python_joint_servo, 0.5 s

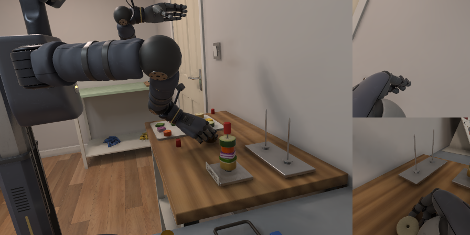R joints 92 37 -125 118 -153 89 2, 557 -204 21, 62 21 -76, 34 -94 2, 23, tips 15 20 124, 15 72 125, 6 44 73, -10 40 65, -21 39 59. L joints 82 21 -46 122 17 -93 113, 551 17 476, 67 -67 -31, -74 -57 -36, 96, tips 15 12 123, 21 -106 124, 4 -106 125, -13 -107 122, -28 -104 102. Torso joints 699. Camera 207 -906 324, 30 91 -28, 94 -33 -9
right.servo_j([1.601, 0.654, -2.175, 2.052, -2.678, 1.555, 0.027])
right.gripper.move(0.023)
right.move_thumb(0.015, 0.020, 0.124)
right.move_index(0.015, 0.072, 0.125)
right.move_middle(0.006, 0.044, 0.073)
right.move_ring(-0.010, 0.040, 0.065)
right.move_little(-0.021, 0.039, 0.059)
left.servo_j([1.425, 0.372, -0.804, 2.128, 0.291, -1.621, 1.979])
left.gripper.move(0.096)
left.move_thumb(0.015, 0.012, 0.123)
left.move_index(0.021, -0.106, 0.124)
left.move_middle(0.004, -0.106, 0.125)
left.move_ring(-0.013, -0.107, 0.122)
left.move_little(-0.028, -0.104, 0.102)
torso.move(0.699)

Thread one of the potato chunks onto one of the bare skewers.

right.servo_j([1.734, 0.768, -2.136, 2.093, -2.592, 1.507, -0.114])
right.gripper.move(0.008)
right.move_thumb(0.016, 0.032, 0.122)
right.move_index(0.016, 0.060, 0.123)
right.move_middle(0.006, 0.044, 0.067)
right.move_ring(-0.010, 0.040, 0.059)
right.move_little(-0.021, 0.040, 0.054)
left.servo_j([1.426, 0.370, -0.805, 2.127, 0.290, -1.621, 1.979])
